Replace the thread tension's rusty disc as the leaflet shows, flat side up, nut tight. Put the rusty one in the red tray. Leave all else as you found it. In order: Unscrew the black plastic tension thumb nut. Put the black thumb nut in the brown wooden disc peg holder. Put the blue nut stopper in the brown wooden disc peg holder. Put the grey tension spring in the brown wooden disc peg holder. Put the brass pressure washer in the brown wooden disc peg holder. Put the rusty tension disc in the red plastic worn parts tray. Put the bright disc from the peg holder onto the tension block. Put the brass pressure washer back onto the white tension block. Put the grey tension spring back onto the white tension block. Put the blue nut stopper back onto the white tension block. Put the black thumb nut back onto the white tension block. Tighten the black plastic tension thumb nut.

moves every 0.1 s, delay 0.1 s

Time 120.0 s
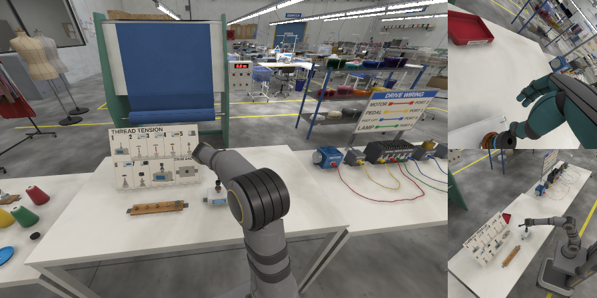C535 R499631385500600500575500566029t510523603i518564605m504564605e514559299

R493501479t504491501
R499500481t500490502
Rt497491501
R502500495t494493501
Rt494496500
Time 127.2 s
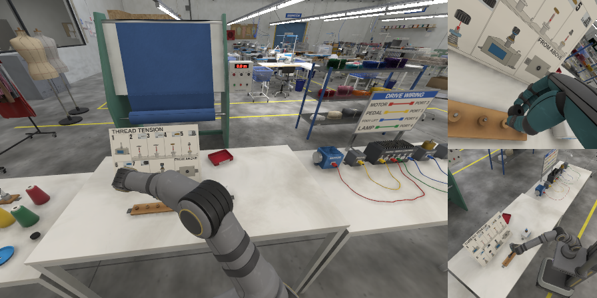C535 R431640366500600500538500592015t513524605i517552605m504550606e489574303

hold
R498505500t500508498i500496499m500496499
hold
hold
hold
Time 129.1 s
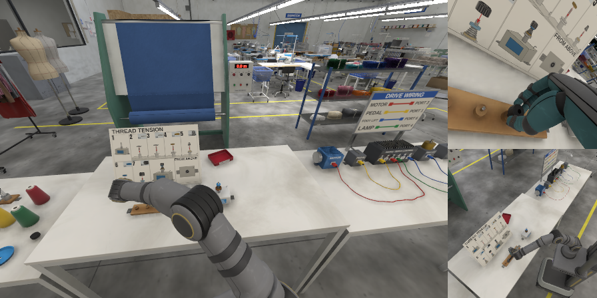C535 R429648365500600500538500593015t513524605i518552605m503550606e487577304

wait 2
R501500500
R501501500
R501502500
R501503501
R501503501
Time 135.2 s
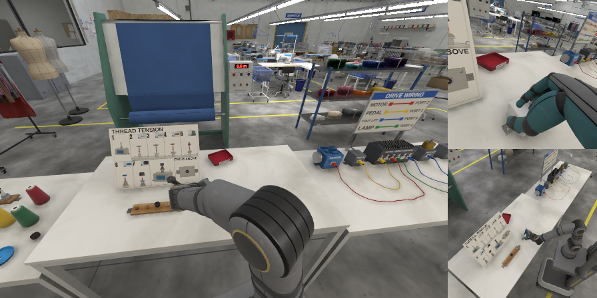C535 R478632369472583548580493560011t513523604i513556605m505536562e516554282

R550491504512515512500t500498500
R540497507512515512500
R529505511511515511500
R515511513509511508500
R506513514506507505500
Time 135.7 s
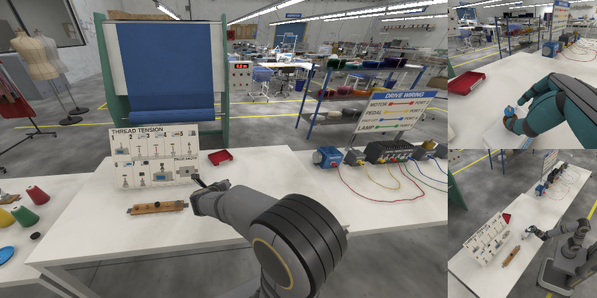C535 R496630372471567569592499539015t513520604i513559605m505537562e521553278

R499513513
R497511511
R497508507
R499504504
hold
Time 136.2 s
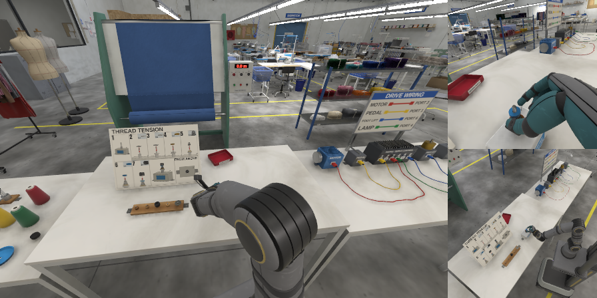C535 R495634376472564571593500536015t513520604i513559605m505537562e517554283

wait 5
R499500501
hold
hold
hold
R501500500
hold
hold
R501499500
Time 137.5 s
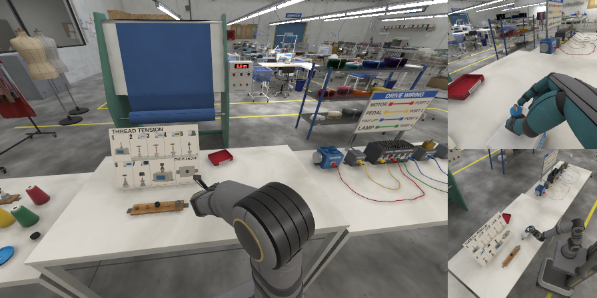C535 R495634376472564571593500537015t513520604i513559605m505537562e517554284

hold
hold
R500499501
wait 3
Rt500503500i500497500
Rt500505500i500495500
Rt500505500i500495500
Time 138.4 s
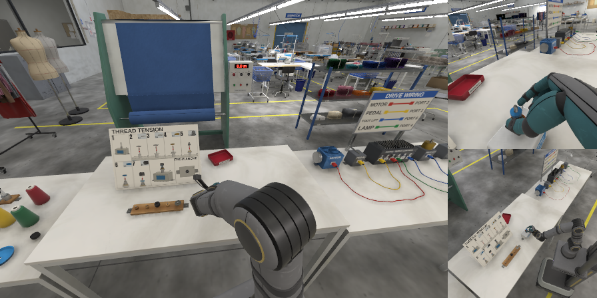C535 R495634376472564571593500537015t513520604i513558605m505536562e517554284

Rt500504500i500495500
Rt500504500i500495500
Rt500504500i501494500
Rt500502499i500497499
Rt500506498i501493497m500500498
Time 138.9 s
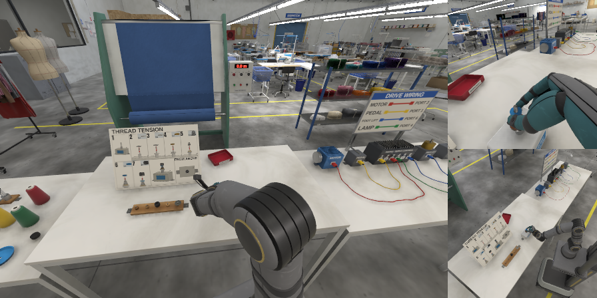C535 R495634376472564571593500537006t513525605i513553606m505536562e517554284

Rm500500497
R500497501t500508498i501493498
R500494500m500500497
R501490500t501507498
R501487500m500500497
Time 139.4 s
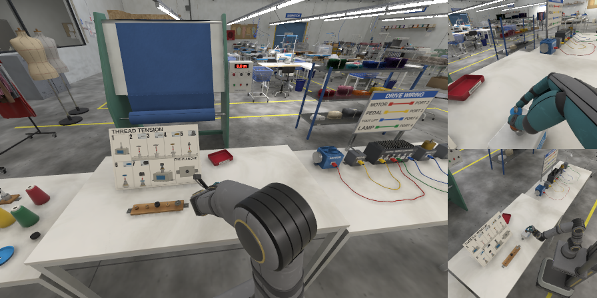C535 R495633376472564571593500537006t512526604i513552605m505537559e517554283

R501485501
R499485500
R492485499i501492498m500500498
R481487497
R466494495
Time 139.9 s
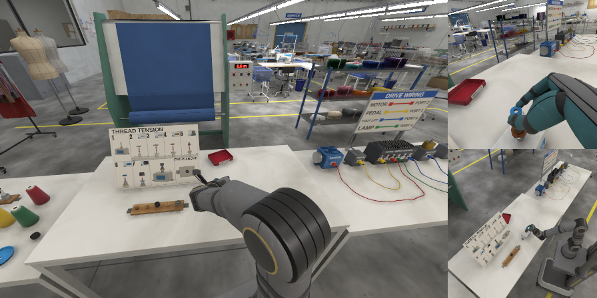C535 R495628376472564571593500537006t513526604i513552605m505537556e520553280

R454503493
R443511492
R438514490
R436515489500499501500
R436515489
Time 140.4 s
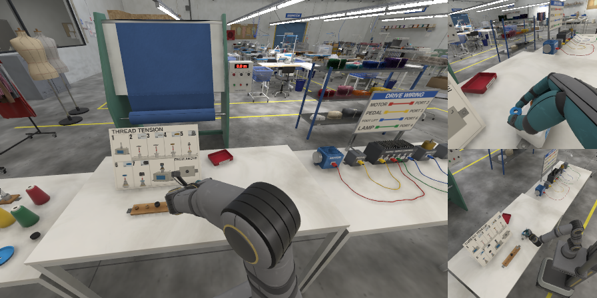C535 R473629373472564571593500536006t513526604i513551605m505537555e509556287

R436515489
R436515489
R436515489
R436515489
R436515489500499500500e458534507
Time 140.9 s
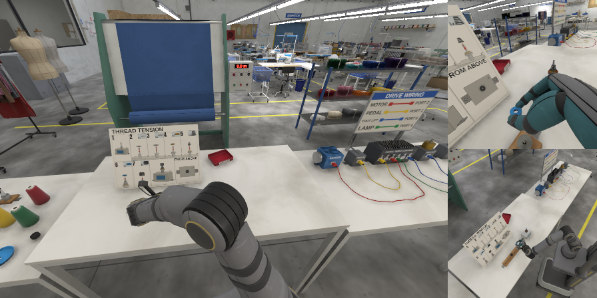C535 R448635369472564571593500537006t513526604i513551605m505537555e496564293

R436515489
R436515489
R438515489
R445515491
R454516492
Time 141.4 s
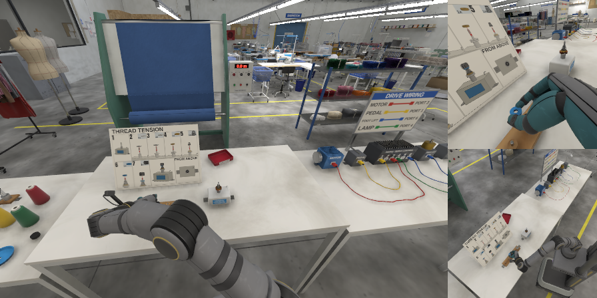C535 R419642363472565571593500537006t513526604i513551605m505537555e475585296

R468518495501498501500
R480518497
R491513499
hold
hold
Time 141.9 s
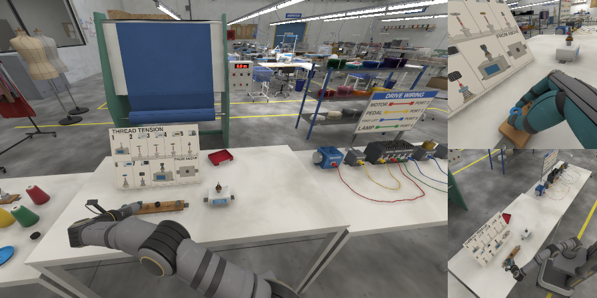C535 R408648362471564571592500538006t513526604i513551605m505537555e469597295

hold
hold
R501501501
R501502501
R501504501
R501504501
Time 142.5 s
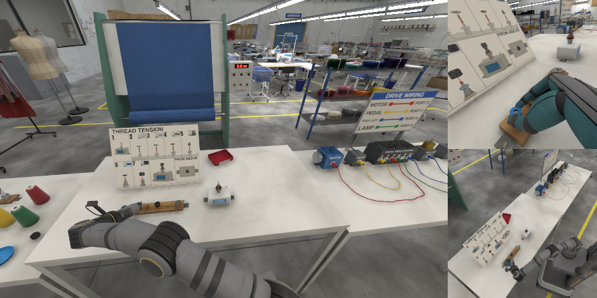C535 R407649362470564571592500539006t513526604i513551605m505537555e469597295

R501504500
R501504500
R501505500
R501505500
R501504501
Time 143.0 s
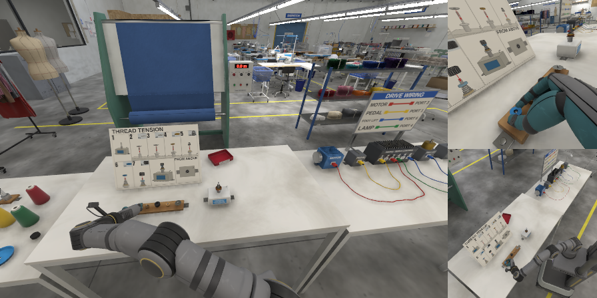C535 R407651362470564571592500539006t513526604i513551605m505537555e469598295

hold
hold
hold
Rt500505499i501495499
Rt500502500i500498500
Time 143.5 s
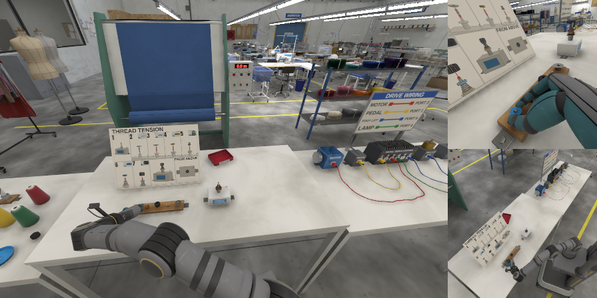C535 R407652362470564571592500539006t513526604i513551605m505537555e468599295

Rt500499500i500501500
Rt500499500
Rt500498500i500502500
Rt500498500i500502500
Rt500495500i500506500m500500501
Rt500497500m500500504
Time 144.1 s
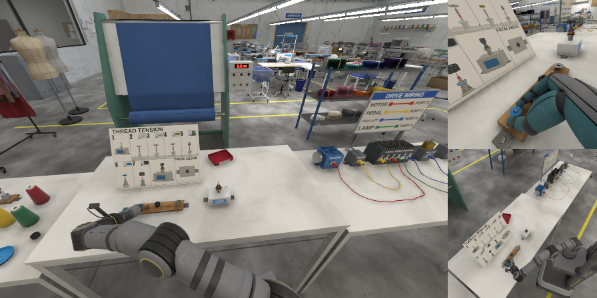C535 R407652362470564571592500539011t513522605i513556606m505537555e468599295

Rt500498500
Rm500501503
R501498499m500501503
R503493495m500500502
R506487489m500500502
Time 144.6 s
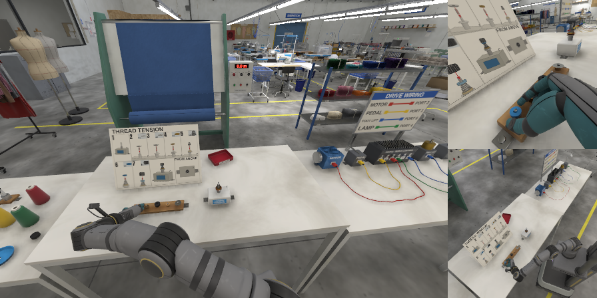C535 R407652361470564571592500539015t512520604i513559606m505537560e469599295

R514480486499501500500
R523477486m500500501
R538478493m500500501
R551482501
R561485508
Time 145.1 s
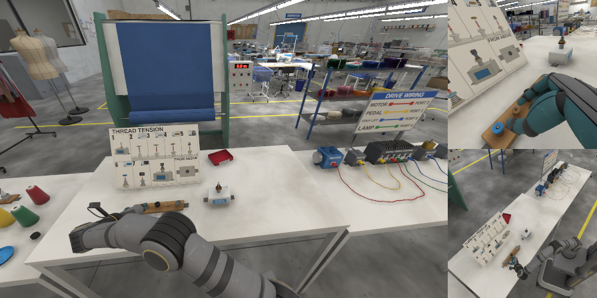C535 R416645357470564571592501538015t512520604i513559606m505537562e474586294

R566487510
R567488512e539460492
R568489512
R567488512
R567488512499502499500
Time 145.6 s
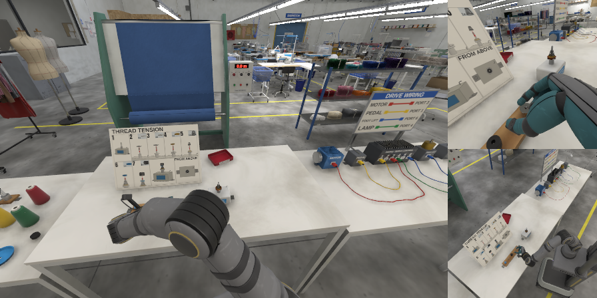C535 R443639361470564571592501539015t512520604i513559606m505537562e490567292

R567488512
R567489512
R567488512
R566488512
R566488511
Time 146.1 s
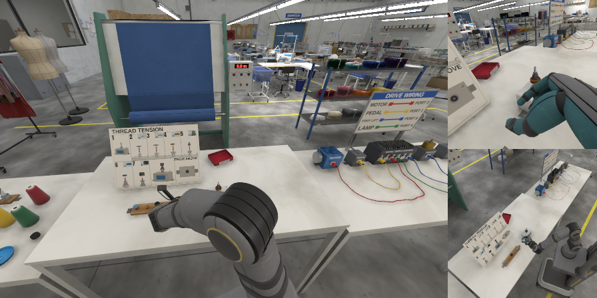C535 R473634366471564571593500537015t512520604i513559606m505537562e510555285

R564490512499501500500
R557494514
R547500516
R529507517
R513512517
